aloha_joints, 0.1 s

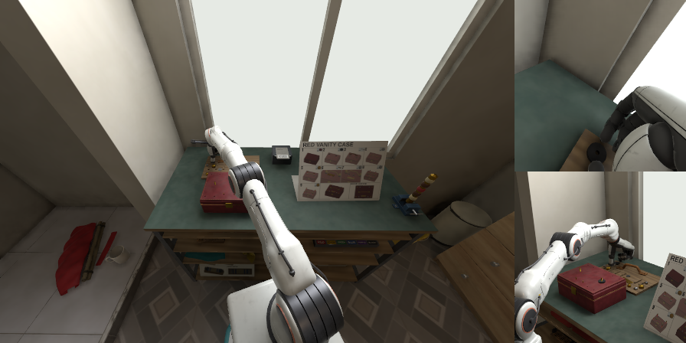R joints -8 68 36 -19 43 16, 954 139 12, 6 15 -99, 98 -19 3, 17, tips 24 39 155, 24 94 157, 9 61 105, -14 57 94, -30 55 84. Torso joints 496. Base. Camera 23 132 708, 70 -22 -68, -30 -95 0
[-0.141, 1.181, 0.629, -0.337, 0.757, 0.272, 0.13, 0.024, 0.039, 0.155, 0.024, 0.094, 0.157, 0.009, 0.061, 0.105, -0.014, 0.057, 0.094, -0.030, 0.055, 0.084, 0.496, 0.000, 0.000, 0.000]

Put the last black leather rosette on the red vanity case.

[-0.141, 1.180, 0.630, -0.338, 0.756, 0.273, 0.11, 0.024, 0.042, 0.155, 0.024, 0.091, 0.157, 0.009, 0.062, 0.105, -0.014, 0.057, 0.093, -0.030, 0.056, 0.084, 0.496, 0.000, 0.000, 0.000]
